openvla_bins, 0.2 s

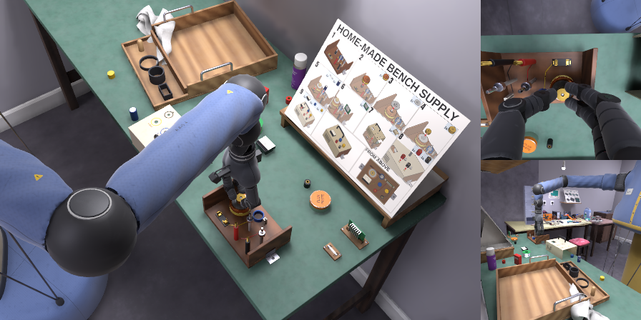R 3 91 1280, -1 59 80, -52 -69 51, 13, tips 0 -18 176, 15 16 178, -15 18 178. Base. Camera 1159, 0 -59 -80

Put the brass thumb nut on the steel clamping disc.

127 128 128 129 173 188 0 128 128 128 128 128 128 128 128 128 128 128 128
